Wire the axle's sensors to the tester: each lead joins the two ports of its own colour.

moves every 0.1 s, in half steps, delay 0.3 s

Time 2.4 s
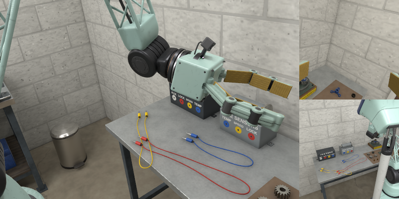C528 R558580376583524449451485414176e452449399

hold
B496500500
B487500500
B474500500
B460500500
B450500500
B443500500
B440500500
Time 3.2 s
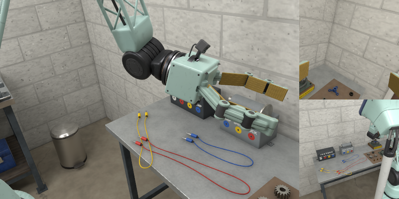C528 R553580372582524448451485414176e448449396

B439499500
B442499500
B449500500
B458501500
B469500500
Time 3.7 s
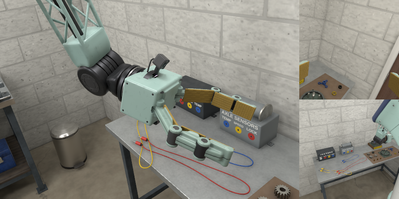C528 R528580354582524449451485414176e425449379

B482499500
hold
hold
hold
hold
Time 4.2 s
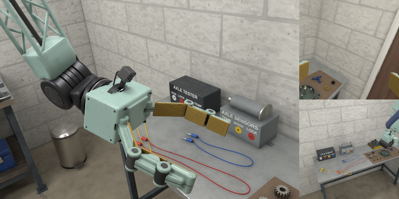C528 R514580344583524449452486414176e408448367

hold
R504502499500502500460
R510506498500506502460
R516510497498512502460
R520514499497516505460
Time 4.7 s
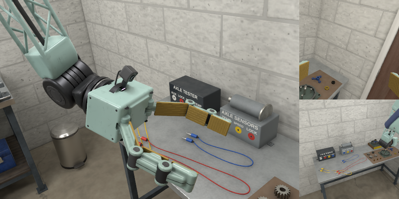C528 R515580344582524449451485414176e408449368

R524522500497518507460
R525528502499520508460
R524534508500522510460
R520536513502522510460
R517540517502520512460
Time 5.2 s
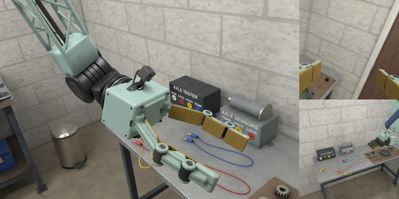C528 R519583344574527439441482421125e414452371

R513542518504520511460
R510546525506520513460
R509548529506518513470
R508550533509516515500
R507554539511516514500
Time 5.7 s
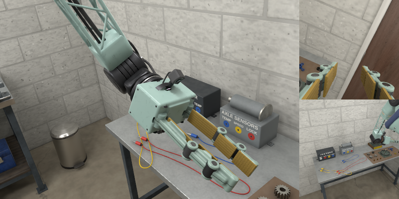C528 R524594348557534426429477434052e424461380

R504556546511516514500
R503560550513514516500
R501562555515514516500
R500560559515514516500
R500562567517512517500
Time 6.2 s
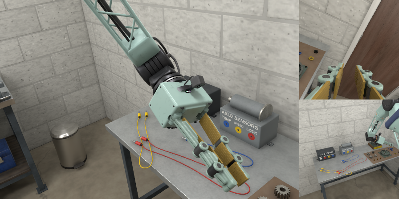C528 R525608358539546421422471444030e434471388

R500564571519510517500
R499562573521510517500
R498564580521508517500
R499564587521508517500
R498564592523508516500
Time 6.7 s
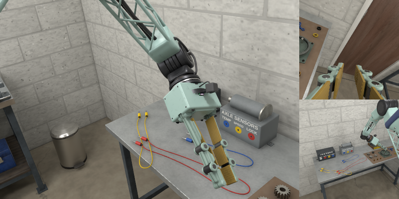C528 R525624375522561424420466450030e442481396

R499562596525506516500
R499560598527506516500
R500560604529504515500
R501558609529504515500
R499554612531502515500
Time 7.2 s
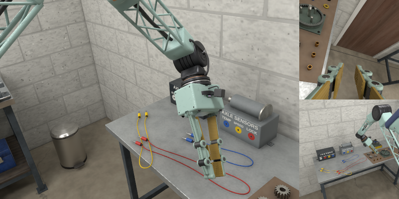C528 R524640398506576435422463450030e449493404

R498552616531502515500
R500548618533502513500
R499546624533502513500
R502542626535500512500
R502540628535498512500
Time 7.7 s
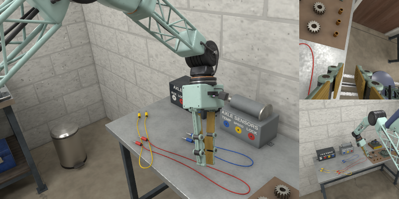C528 R524655428492588454425464444030e454506412

R502534628536498510500
R503528631538500510500
R503524633538498508500
R503520633538498508500
R502516636540498507500
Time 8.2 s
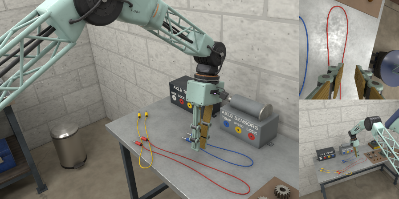C528 R524665461482596478429472435030e459520419

R503510631540498507500
R505504621538496506500
R505502607533498504500
R503498585529498501500
R501498565525500502500
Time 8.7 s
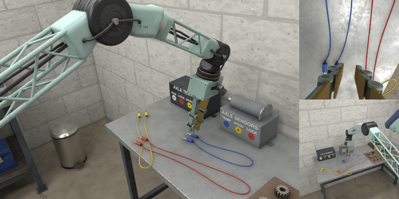C528 R524669496475597505433486427030e462534425

R501496542518500501500
R502498524
hold
R500498502504502499500
hold
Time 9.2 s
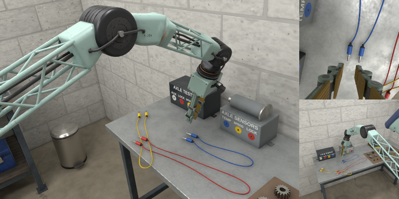C528 R525669514472594522435498424030e463542428

R500500498502500500500
hold
hold
R505518495
R512538490
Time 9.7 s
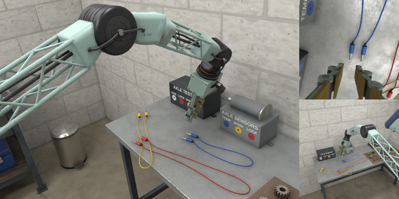C528 R525668515473593524435500424030e463541428

R519566480
R522580478500502500500
R517578483
R509566492
R500544498
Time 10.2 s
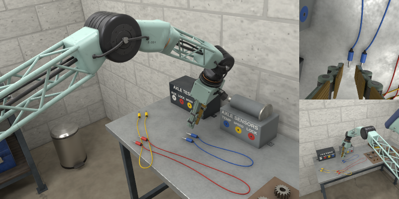C528 R527675513472593523435500424030e466546427

R500530502
R500518502
R500510500
R500504500500500500490
R500506500500500500490
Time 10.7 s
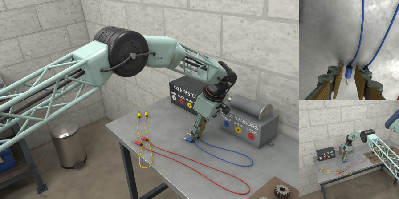C528 R529690510472593524434500425030e469557427

R500506500500500500490
R498506498500500500476
hold
hold
hold
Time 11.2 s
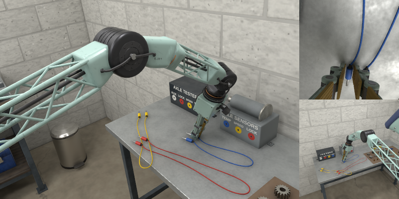C528 R529691510473593524434500425019e469557427

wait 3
R500484500
R500460500500504500500
R502426498500514500500
R505412493500528500500
R512430488498552500500
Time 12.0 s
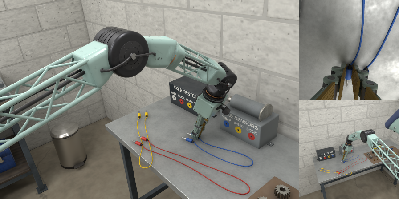C528 R529691510473593524434500425014e469556427

R517462483498570500500
R519490482500580500500
R519498480500582500500
R519502478498582500500
R517504481498580498500
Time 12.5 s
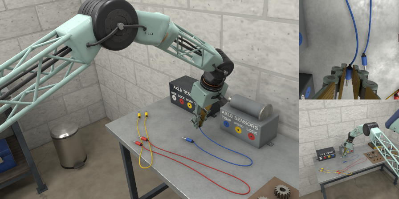C528 R531675509481593531416500446014e465534422

R515502483498572498500
R514502485496566499500
R514502487496558499500
R510504490496550499500
R511504492498546498500
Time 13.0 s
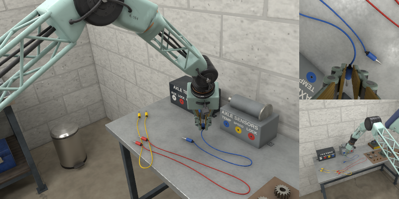C528 R536675503508593537403499523014e458519419

R516506497498542498500
R521512502498540498500
R530522511498538498500
R538526518498534498500
R534524518498524498500
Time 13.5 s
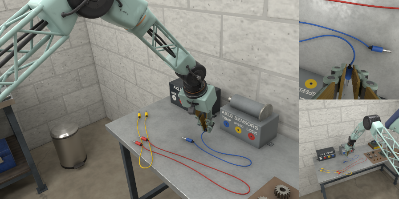C528 R539676501523593529423499564014e454516422

R521516515500514498500
R509508506
hold
hold
R507498505
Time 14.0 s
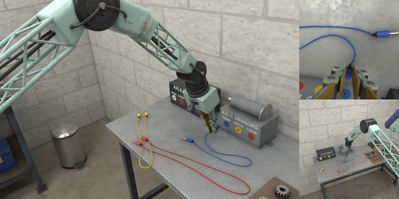C528 R547681504528594520442500581014e455525428

R516498511500502500500
R520500513
R520502513
R519500513
R519498513
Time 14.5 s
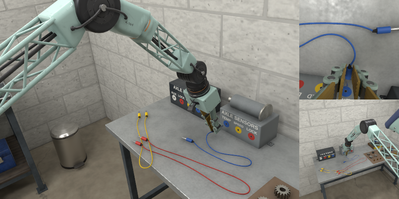C528 R549681505529593520442500582014e455527429

R520500513
R523502514
R525502518
R528500519
R530500521
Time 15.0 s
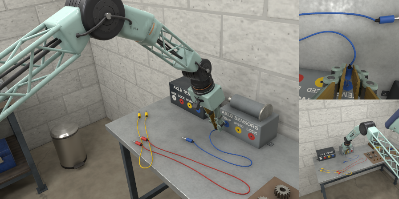C528 R554681509529594520443500582015e457532430

R530500521
R523500516
R516500509
R507500505
R498500498
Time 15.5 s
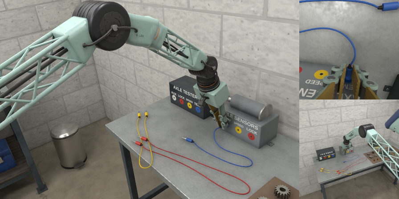C528 R559681512527594519442500582015e460540431

R497500496
hold
hold
R500500498
R500500498500502498515
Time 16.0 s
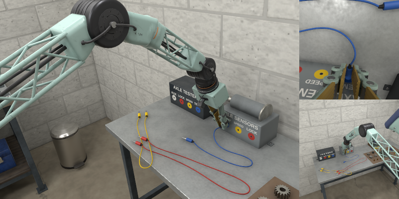C528 R559681512530593521442500582015e459537431

hold
hold
hold
R498500500
hold
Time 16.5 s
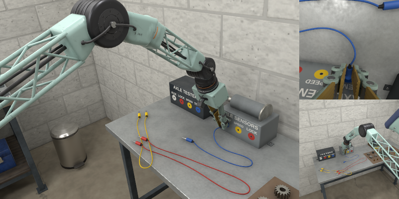C528 R559681512530593521443501582014e459537431

R498496500
R493478495
R484460491500496500500
R473448486500482500500
R465456486498466502500
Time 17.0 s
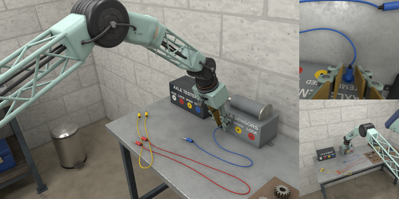C528 R559681512530593521443500582030e459537431

R463476488498456502500
R466496492498452502500
R468506493500450502500
R468506493501448504500
R468504493501446504500
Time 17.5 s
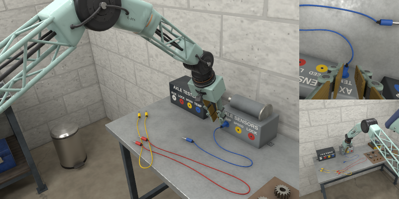C528 R552671509526593526427501569030e456524426

R464508494501444504500
R462508492501440504500
R460508491500434502500
R456508490500428502500
R450510491501422504500
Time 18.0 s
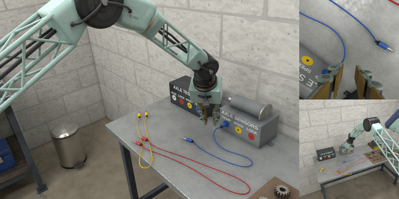C528 R543672508512593534404501529030e459522421

R447508489501414504500
R447510489499414504500
R449508489499422504500
R462508492501440504500
R474504492500460502500
